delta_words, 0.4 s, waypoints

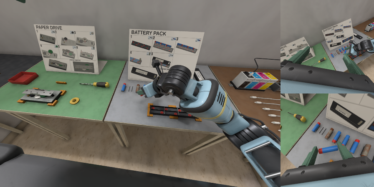R 26 344 327, -40 74 54, 81 0 59, 64. L -208 -22 213, 36 50 79, 72 38 -58, 110. Base. Camera 431, 0 75 66, 100 0 0

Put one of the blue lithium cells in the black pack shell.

R right 46 down 5 near 45 tipnear 2 cw 30 tipright 2 close 3 L right 0 tipaway 0 B500500500
